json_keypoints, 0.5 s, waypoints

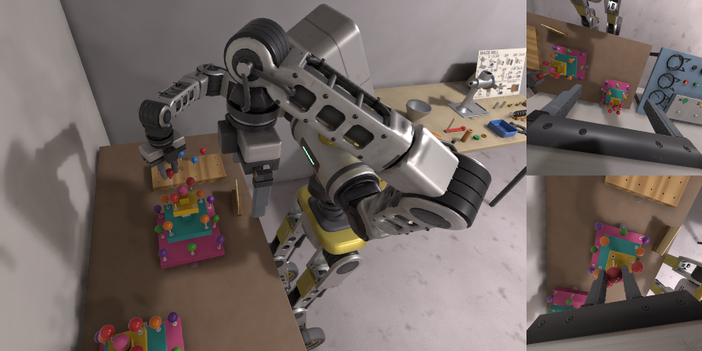R 475 -141 311, -4 -4 -100, -88 -47 5, 26. L 345 209 606, 0 0 -100, 0 100 0, 110. Base. Camera 451 530 962, -27 -65 -71, -95 29 9
{"right": {"points": [479.0, -136.6, 430.4, 495.1, -130.0, 309.4, 454.3, -152.0, 311.7]}, "left": {"points": [345.2, 209.3, 725.9, 345.1, 274.2, 605.8, 345.2, 144.2, 606.0]}, "base": [0.0, 0.0, 0.000]}

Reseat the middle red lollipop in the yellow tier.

{"right": {"points": [478.8, -136.6, 402.6, 493.5, -130.7, 281.7, 455.4, -151.3, 283.8]}, "left": {"points": [345.2, 209.3, 726.1, 345.1, 274.1, 606.0, 345.2, 144.1, 606.2]}}
